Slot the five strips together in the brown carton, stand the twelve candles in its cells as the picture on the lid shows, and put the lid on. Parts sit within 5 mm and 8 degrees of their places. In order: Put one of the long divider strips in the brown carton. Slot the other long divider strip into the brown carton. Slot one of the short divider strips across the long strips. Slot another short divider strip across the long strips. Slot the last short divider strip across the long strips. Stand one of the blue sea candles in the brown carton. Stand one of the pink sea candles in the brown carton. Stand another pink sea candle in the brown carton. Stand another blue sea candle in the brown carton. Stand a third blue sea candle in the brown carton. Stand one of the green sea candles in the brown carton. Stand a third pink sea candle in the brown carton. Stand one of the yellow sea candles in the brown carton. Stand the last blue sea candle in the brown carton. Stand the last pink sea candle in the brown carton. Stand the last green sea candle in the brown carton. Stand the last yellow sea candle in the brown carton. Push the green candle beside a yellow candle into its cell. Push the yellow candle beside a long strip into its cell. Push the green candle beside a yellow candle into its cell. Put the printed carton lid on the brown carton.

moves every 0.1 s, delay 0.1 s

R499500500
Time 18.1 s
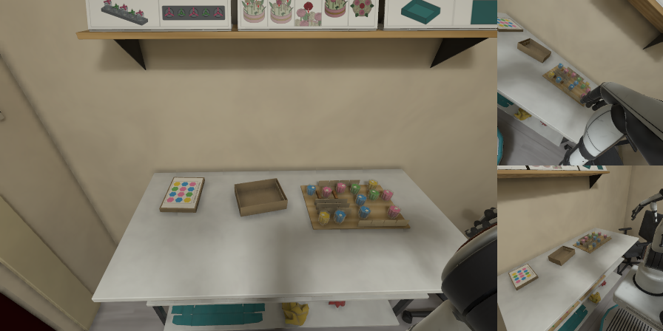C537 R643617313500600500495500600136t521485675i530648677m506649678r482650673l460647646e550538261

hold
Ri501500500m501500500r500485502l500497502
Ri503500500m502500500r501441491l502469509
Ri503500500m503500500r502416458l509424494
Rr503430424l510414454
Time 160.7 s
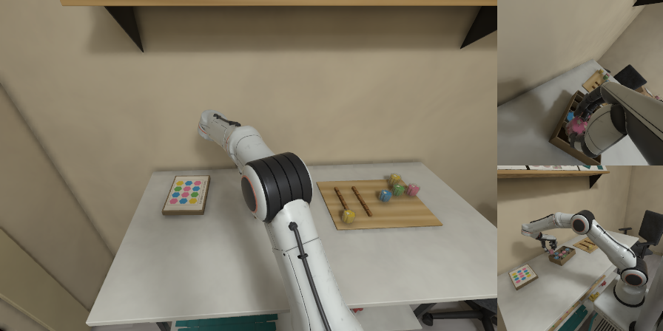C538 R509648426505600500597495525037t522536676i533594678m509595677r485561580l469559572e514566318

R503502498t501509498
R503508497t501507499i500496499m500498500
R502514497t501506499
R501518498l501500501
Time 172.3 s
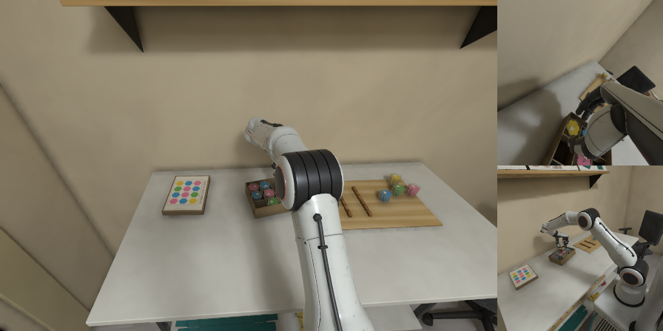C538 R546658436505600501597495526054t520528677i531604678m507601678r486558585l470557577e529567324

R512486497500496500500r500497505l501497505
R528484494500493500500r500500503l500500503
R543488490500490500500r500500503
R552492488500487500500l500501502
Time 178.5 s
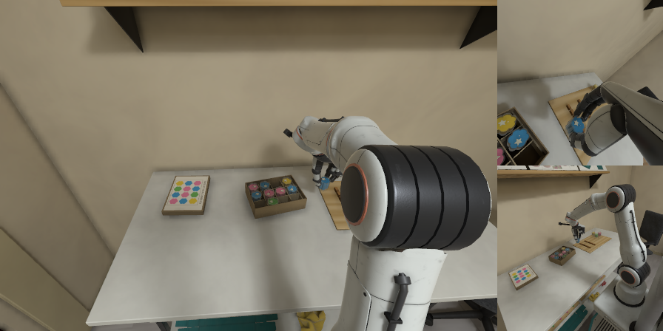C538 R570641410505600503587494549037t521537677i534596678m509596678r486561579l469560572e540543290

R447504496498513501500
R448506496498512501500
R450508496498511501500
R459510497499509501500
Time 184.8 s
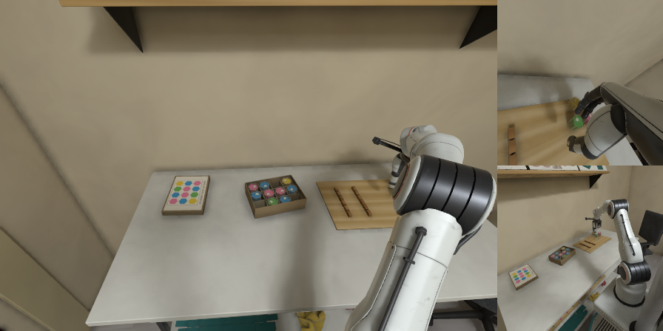C538 R659651421503600502570496571053t522529677i534604679m509604678r486558593l470555585e579567312

R550506506502495499500
R535509504502496499500
R520510502
R508506501
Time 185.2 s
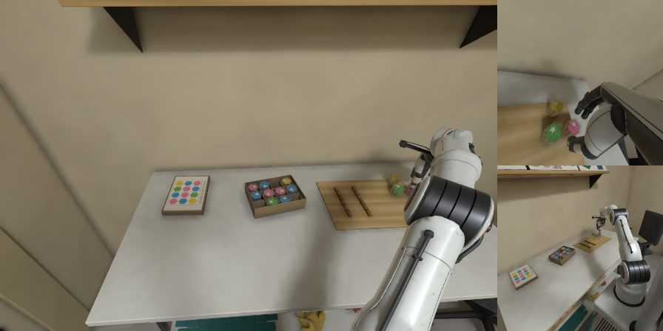C538 R677655423503600503565496576053t522529677i534604679m509604678r486558593l470555585e590580316

R501501500501500499500
hold
hold
hold
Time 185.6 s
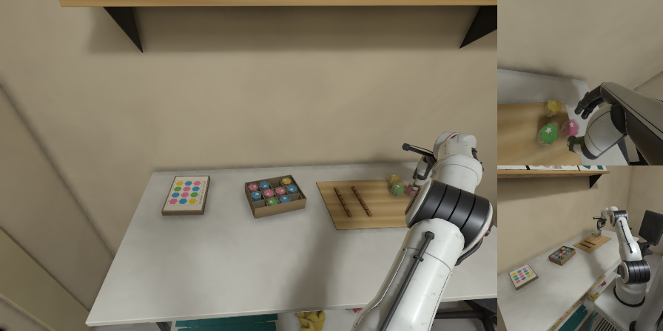C538 R679656423504600504564495576053t522529677i534604679m509604678r486558593l470555585e590580316

hold
R498498500
hold
R498498499
hold
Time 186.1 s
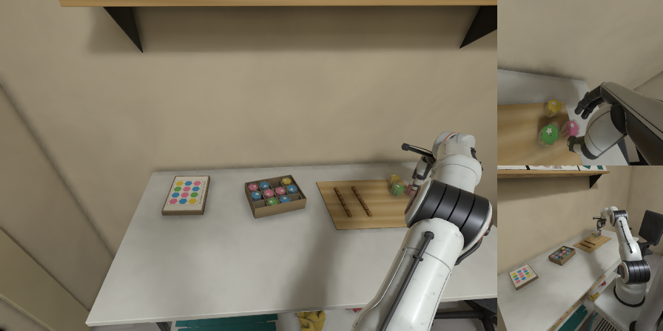C538 R678656423504600504564495576053t522529677i534604679m509604678r486558593l470555585e590580316

hold
hold
R499509499t500506500i500493500m500496501
R498519499
R498518499t500505500i500493500m500495500
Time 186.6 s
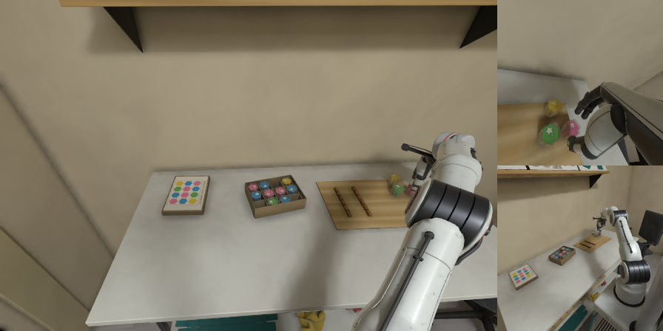C538 R678659423504600504564495576048t522532677i534601679m509602678r486558593l470555585e590581316

R499507499t500504500i500493500m500494500
R499502499t500504500i500499500m500494500
Rt499500500m500499500
Rt500503499i500496499m500499499l500500499
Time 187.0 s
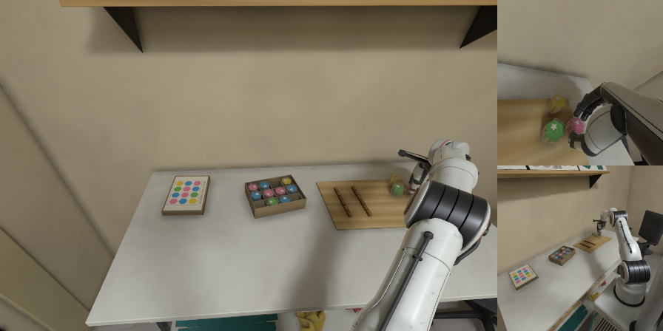C538 R678663424504600504564494576039t522536677i534596679m509597679r486558593l470555585e590581316

Rt500507498i499494498m500497498r500500496l500501497
Rt500505499i500495499m500497499l501500496
R499497499t500506499m500497499r500500496l501501496
R499487499t501507499r500500496l501501496
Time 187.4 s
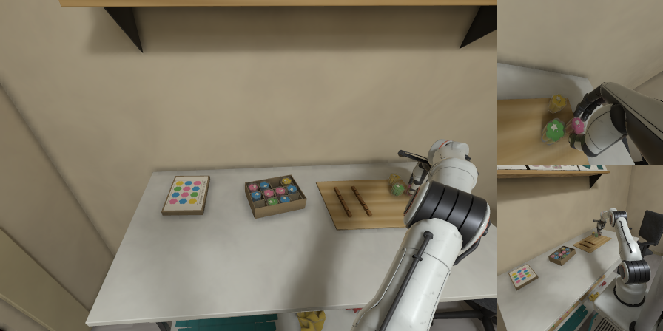C538 R678663423504600504564495576038t521536676i534594678m509596678r486558590l470556581e590581316

R499475499i499496499m500497499r500500496
R496466498500501499500t501509498i499495499m500496499r500501496l501501497
R489465498500503500500t501510498r499501496l500501497
R472470497500504500500i499494499m500495499r499501496l500501497
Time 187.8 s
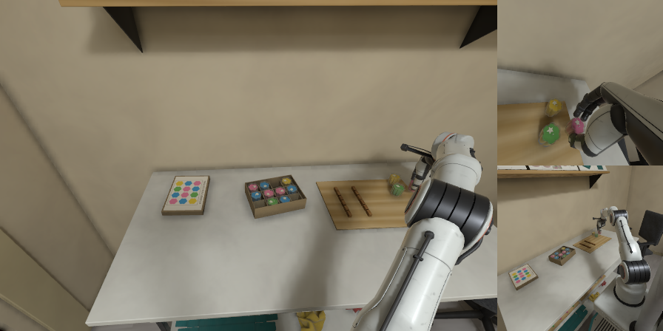C538 R677655423504600504565494576038t521536677i534594678m509596678r486558586l470557578e589578315

R456479495500505500500r499501496l500501497
R447485494499507500500m500495498r500501497l500501497
R444489494499507500500
R443492494499507500500r500502498
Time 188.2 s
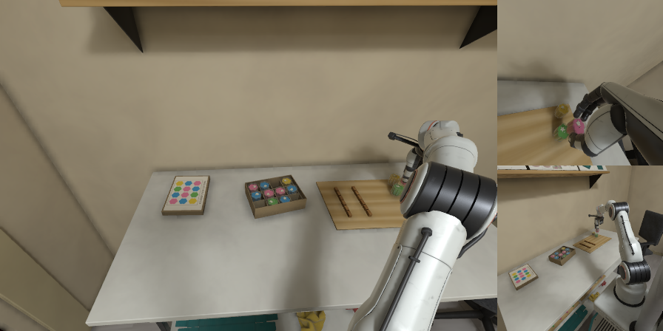C538 R658644421505600504572494569036t522537676i534592678m509596678r486559581l469559573e573561308

R443494494499507501500
R442495494499507501500
R442496494498508501500
R442496494498508501500
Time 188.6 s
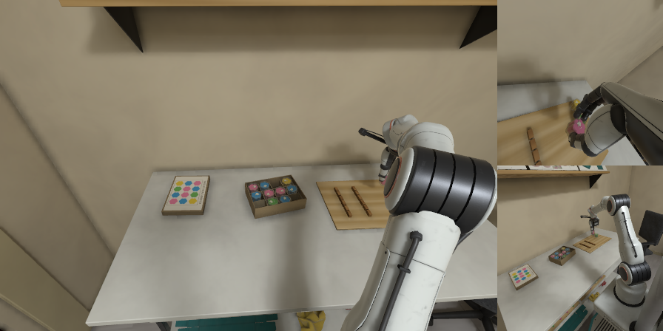C538 R633642419505600504580493560035t522537676i533591678m509597678r486561580l469559572e560552303

R444497494498508500500
R443498494499508501500
R443499494499508501500
R442500493498508501500
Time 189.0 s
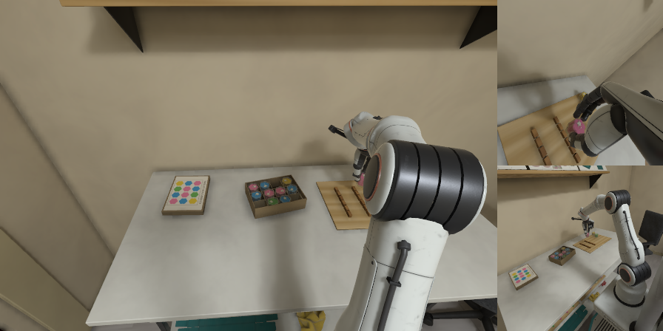C538 R609641417506600504587493550035t522537676i533591678m509597678r486561580l469559572e550547299

R442501494498508501500
R443501494499507501500
R444502494499507501500
R444503493499507501500
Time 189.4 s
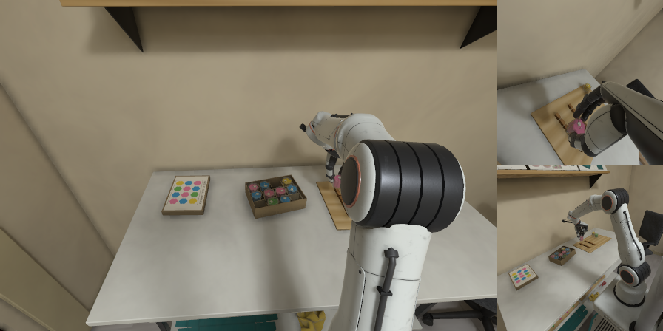C538 R585641414506600503592493539035t522537676i533591678m509597678r486561580l469559572e542546297

R443504494498507501500
R444506494498507501500
R448508495499506501500
R463511496499504501500i500498499m500494498l500501500
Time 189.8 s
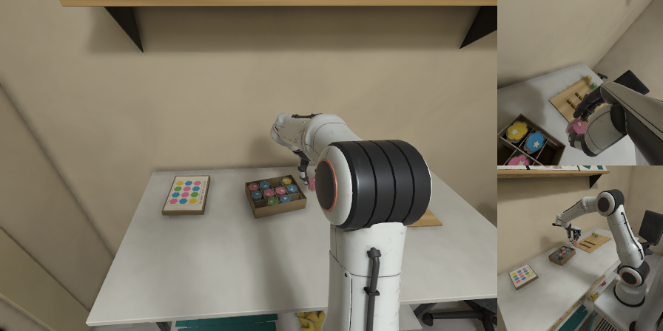C538 R560644412507600501596493528035t522537676i533591678m509597678r486561579l469559572e535548300

R479512497499502501500
R492508498499501502500
R498502499
hold
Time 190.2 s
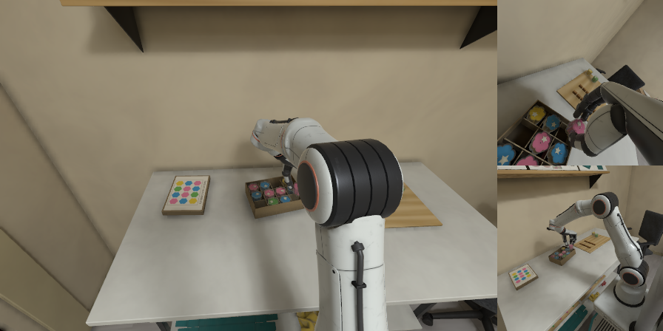C538 R552648411506600500597494525035t522537676i534591678m509596678r486561579l468560572e533549302

hold
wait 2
R501499499
R502500499
hold
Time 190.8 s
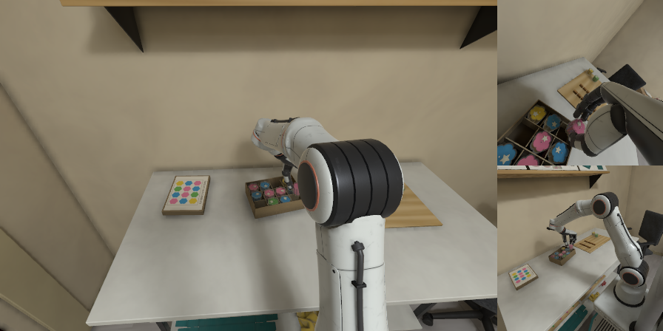C538 R552648411505600500597495525035t522537676i534591678m509596678r486561579l468560572e533549302

hold
hold
R501502500t500507499i500499500m500496499
R501507501t499506499
R501514501500500499500i499500500
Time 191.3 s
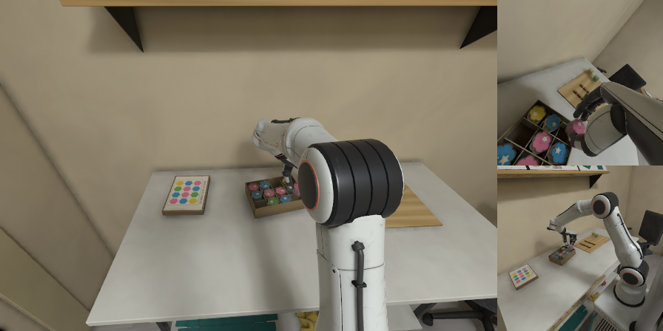C538 R552648412505600500597495525036t522537676i534591678m509597678r486561579l468560572e533549302

R501519500t499505499m500497499r500500501l501499501
R500519499501500500500r500500502
R500513499t500504499l501499502
R500506499r500499502l501499502
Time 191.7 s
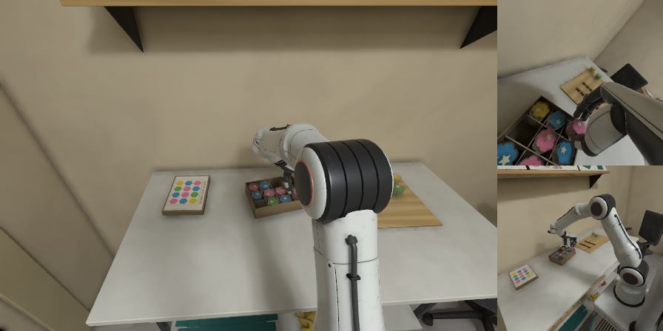C538 R553657412506600501597494525036t521537677i533592678m509597678r486560581l469559573e532551305

Ri501500500
Rm500496499r500499502l501499501
Rl501500501
R501499499t499495501i499501500m500501500
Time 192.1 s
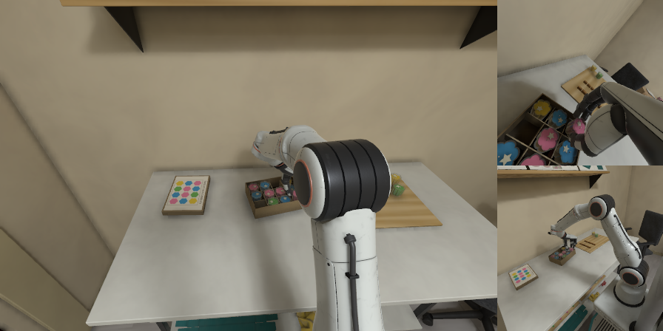C538 R553658412506600501597494525037t522537676i534592678m509597678r486559583l469558575e532551306

hold
Rt499495501i499501500m501501500
Rt500496500i500501500m500501500
Rt499497500i499501500m499502500
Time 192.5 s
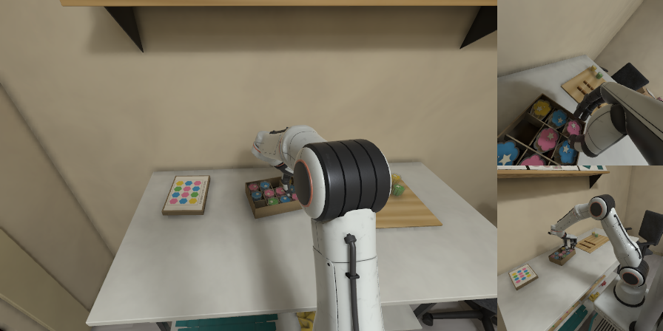C538 R553658412506600501597494525043t521532677i533594678m509598678r486559584l470558576e532551306

Rt499497500i499501500
Rt499497500i499501500
Ri499501500m499501500
Rt500498500i499501500m499501500
Rt500498500i499501500m499501500
Rt500498500i499501500m499501500
Ri499501500m499501500
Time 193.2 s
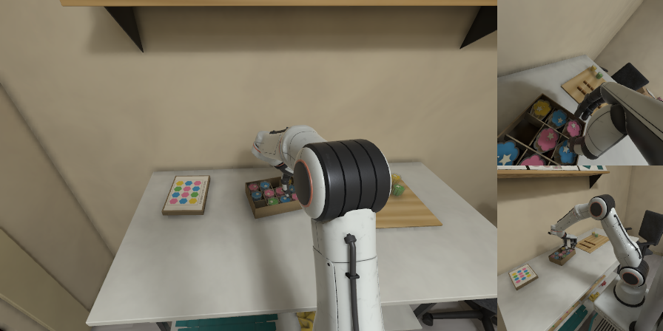C538 R553658412506600501597494525052t520526677i530596678m506601678r486559584l470558576e532551306

Ri499501500m499501500
R501498499t502504499i503507500m503502500r500496506l501496505
R504492499t502503499
R511486500i503506500r500497505l501497505
R527484502r500500503
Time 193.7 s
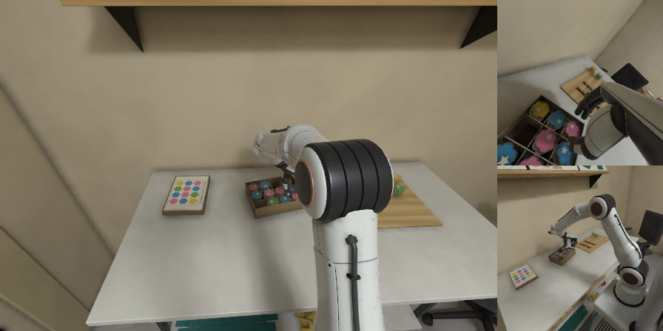C538 R555655412506600501597494525053t521529676i533603678m509603678r486555590l470554581e533550305

R542488504l500500502
R551491504r500501502l500501502
R554494504r500501502
R554495505l500501501
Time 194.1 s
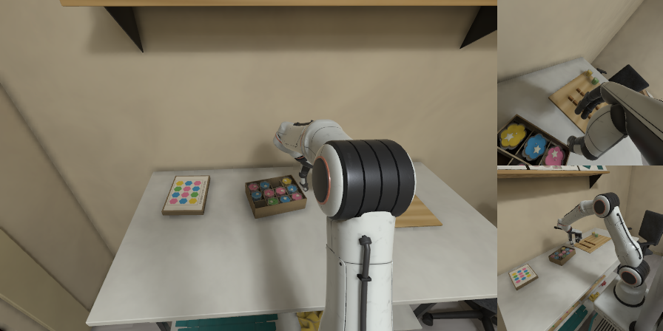C538 R575651414505600500597495525053t522529676i534604678m509603678r486556592l470554583e540550304

R554496505r499501502l500501501
R553497505l500501501
R554497505r500500501
R554498505
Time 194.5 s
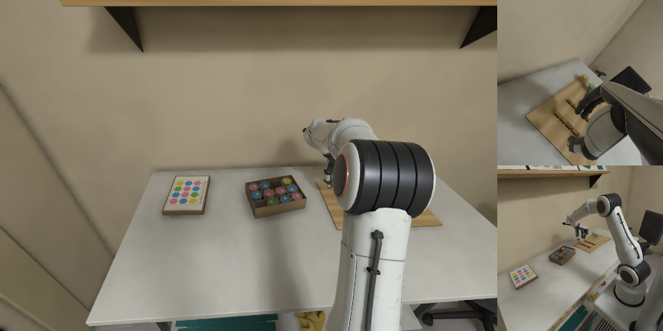C538 R599650417505600500597495526053t522529676i534604678m509603678r486557594l470555585e548552307

R555498505
R554499505
R553500505
R554500505
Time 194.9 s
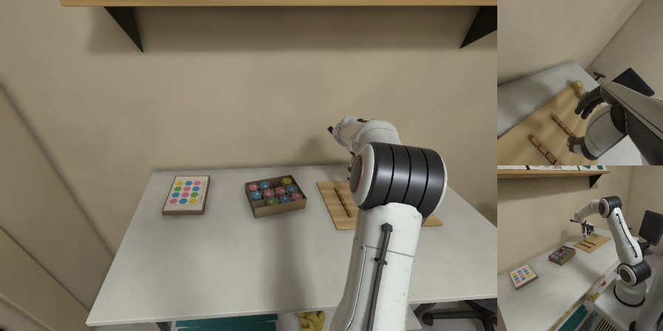C538 R623650419505600500597495525053t522529676i534604678m509603678r486557594l470555585e557557312

R553501505
R554502505501500498500
R554503505
R553504505
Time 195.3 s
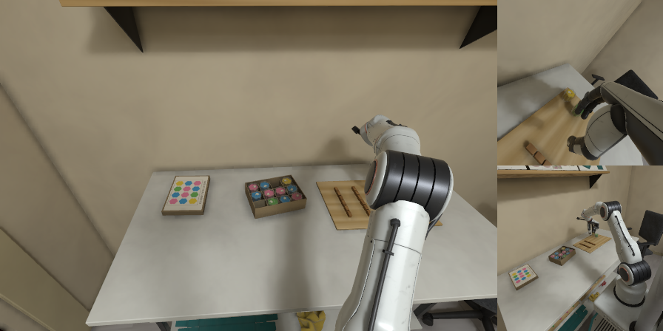C538 R647651421505600500597495526053t522529676i534604678m509603678r486557594l470555585e568566317

R547506505
R534509504
R520511502
R507506501
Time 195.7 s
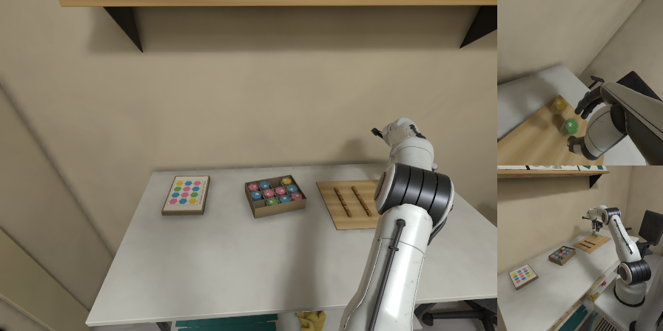C538 R662655423505600500597495526054t522529676i534604678m509603678r486557594l470555585e576575322

hold
hold
R499499499
hold
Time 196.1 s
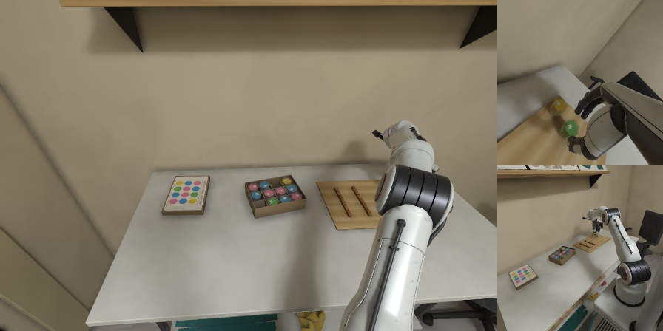C538 R663656423506600501597494526054t522529676i534604678m509603678r486557594l470555585e576575322

hold
R498498500
hold
hold
hold
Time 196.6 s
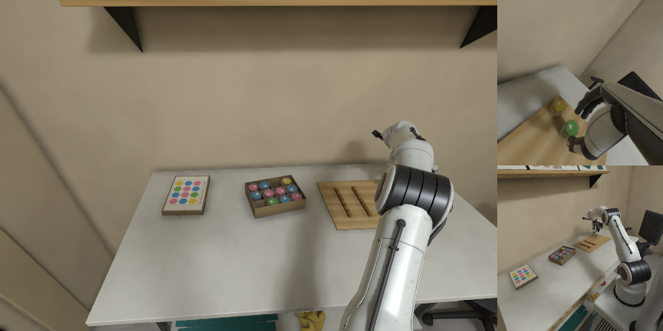C538 R663656423506600501596494526054t522529676i534604678m509603678r486557594l470555585e576575322

R499511499t500504500i500495500m500494499
R499521500
R498520500t500504500i500495500
R499509499500500500500t500503500i500495500m500496500
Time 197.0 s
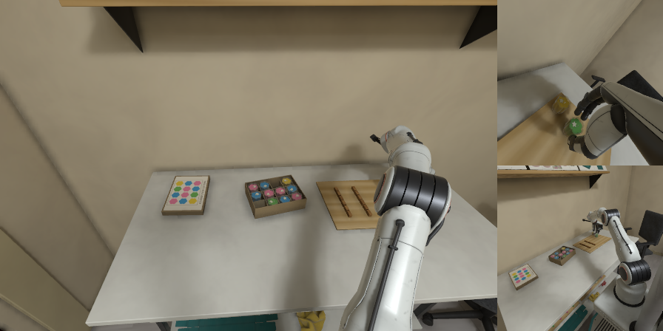C538 R663662424506600501596494526045t522533676i534599678m509598677r486557594l470555585e576577323

Rt500503500i500495500m500501500
R499499499t499503500i500495500
Rt499504500i500499500
Rt500502500i500499500m500498500r500500499
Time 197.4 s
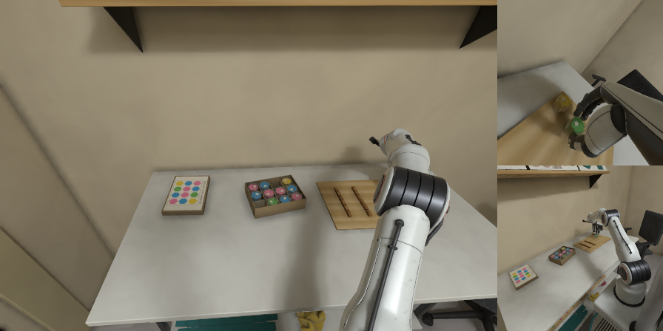C538 R663663424506600501597494526041t521535676i534595678m509599678r486557594l470555585e577577323

Rt501505499i499497499m499495499r500501497l500500497
R499497499t502508498i499494498m499494499r500500496l501501496
R499488499r500500496
R499477499t501509498i500494499m500496499r500500496l501501496
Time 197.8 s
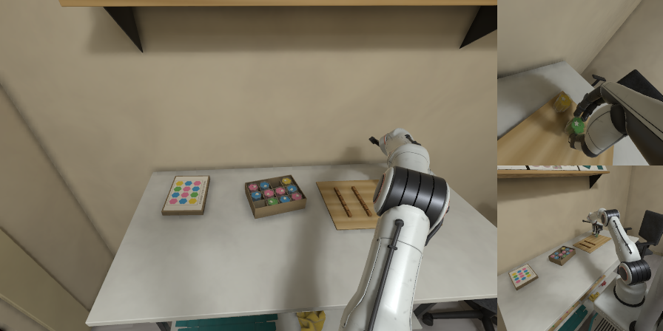C538 R662662424506600500597494525038t522536676i533594678m509595677r486557590l470556581e576577323

R497468499r500500496
R492466499r500500496l501501497
R477470501i499495499r500501496l500501497
R462478502
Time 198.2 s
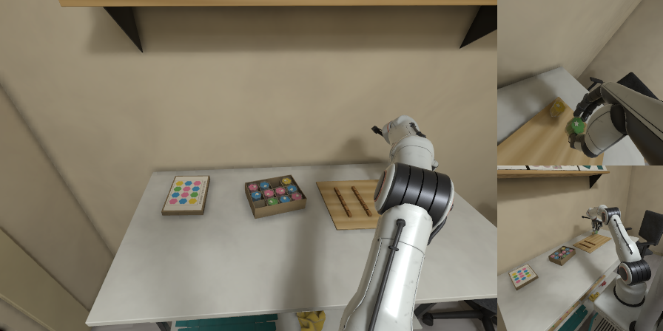C538 R658649424506600501597494526038t522536676i534594678m509595677r486557585l470557577e573572320

R451485502r499501496l500501497
R447489502
R447491502r499501497l500501497
R447493502
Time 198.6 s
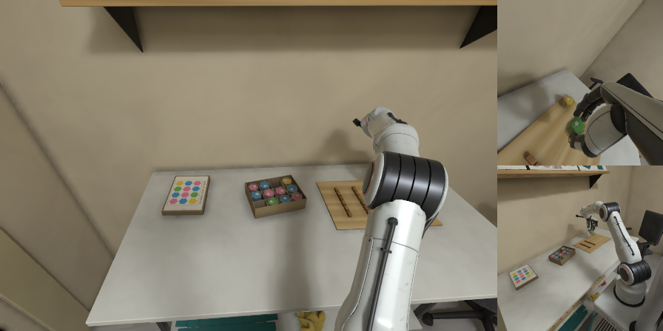C538 R636644425507600501596493525038t522536676i534594678m509595677r486558581l469559574e563563317

R446495503r500502498
R445496503
R446496502
R446496502
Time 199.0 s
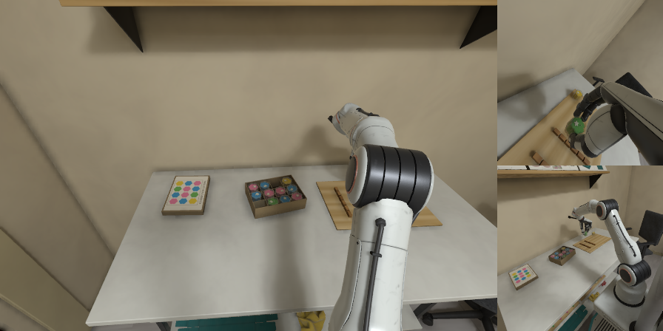C538 R613642427507600501596493525038t522536676i534594678m509595677r486560580l469559572e553558314

R447498502
R447499502
R447499503
R447499503
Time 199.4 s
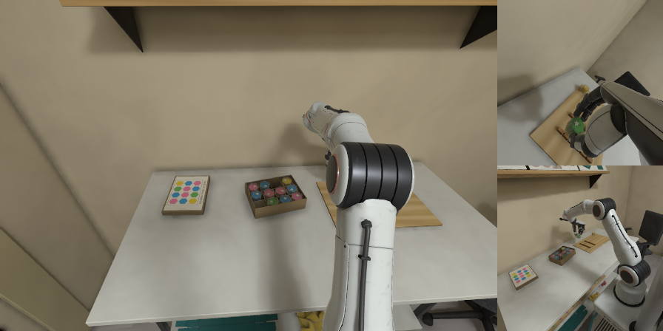C538 R590641429507600501596493525038t522536676i534594678m509595677r486560580l469559572e545557314

R447500503
R447500503
R447501503
R447502502
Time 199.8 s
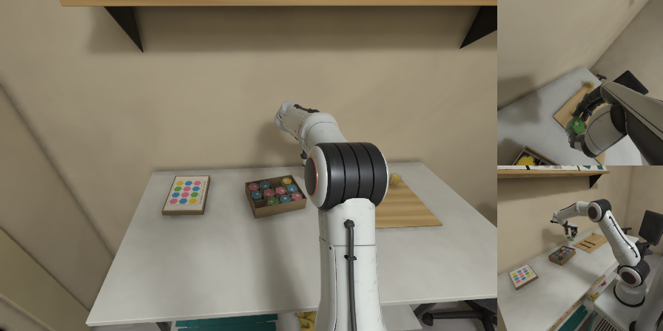C538 R566641430507600501596493525038t522536676i534594678m509595677r486560580l469559572e536558315

R448503502
R448504503
R449505503
R454508502
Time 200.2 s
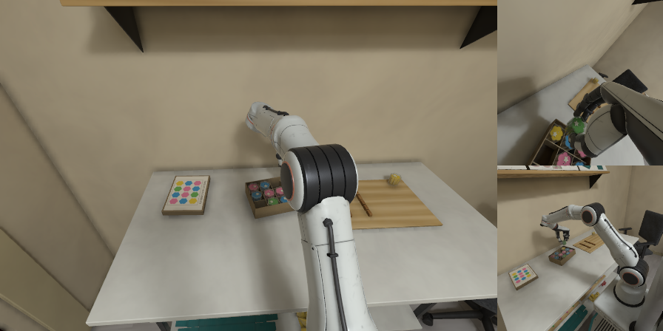C538 R543643432507600501597493525038t522536676i534594678m509595677r486560580l469559572e528561318

R468510501
R483511500
R495506500
hold
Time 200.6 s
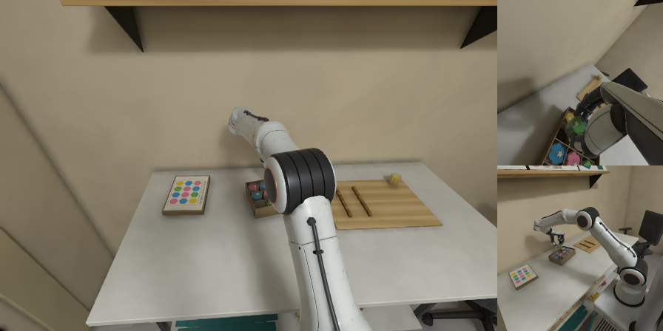C538 R533648432507600500596493525038t522536676i534594678m509595677r486560580l469559572e524565320

R501498499
R501499499500500501500
R501499499
R501499499
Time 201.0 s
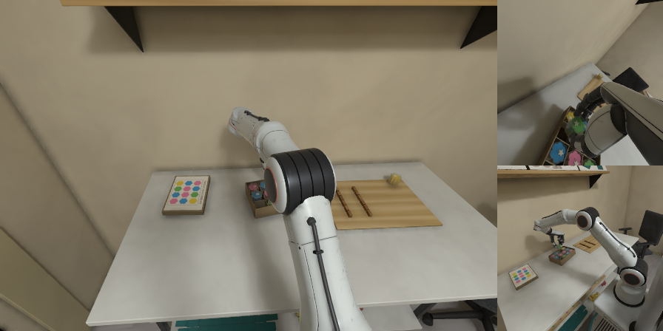C538 R533648432506600500597494525038t522536676i534594678m509595677r486560580l469559572e524565320

R502503499t501507499m500498500r499502499
R503508499500500501500t501506499i499496499
R502515499t501505499r500501500
R501520499r500499501l501500501
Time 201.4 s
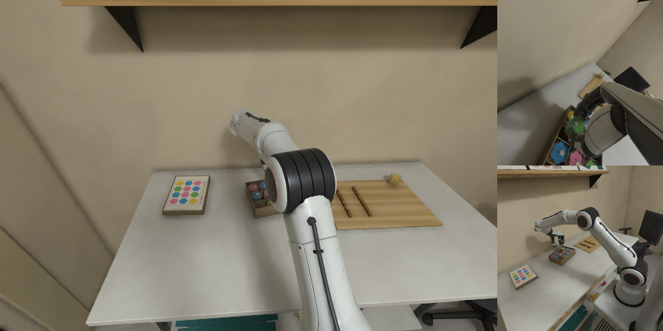C538 R534652432505600500597495525038t522535676i533594678m509596678r485561579l469559572e524565321

R501519499t501504499i500497499m500499499r500499502l501499502
R501514498r500499502
R501505499m500499500r500500502l501499502
Rr500500502
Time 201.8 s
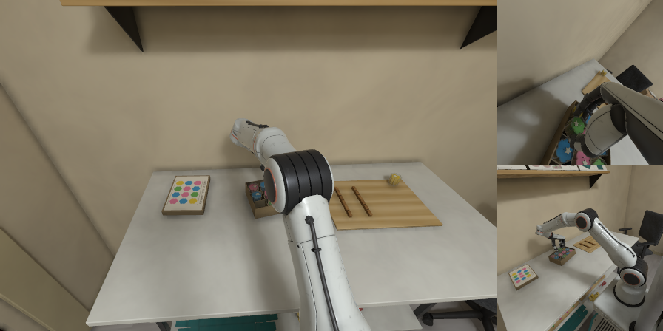C538 R534658432505600500597495525039t522535676i534594678m509596677r486560582l469558574e524566322

Rl501500502
hold
Rr500499501
hold
R501499499
R502499499
hold
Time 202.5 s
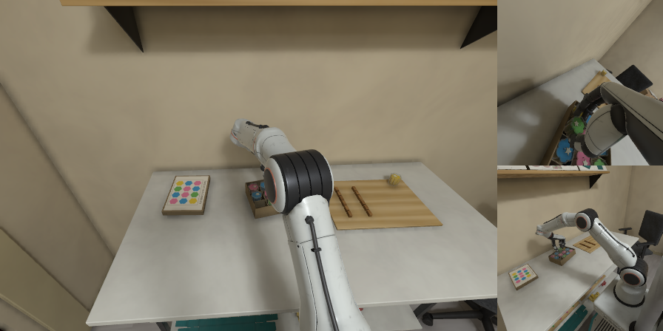C538 R534658432505600500597495525039t522535676i534594678m509596678r486559584l470558576e524566322

R501499499
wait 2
Rt499495501i499501500m500501500
hold
Rt500495501i499501500m501501500
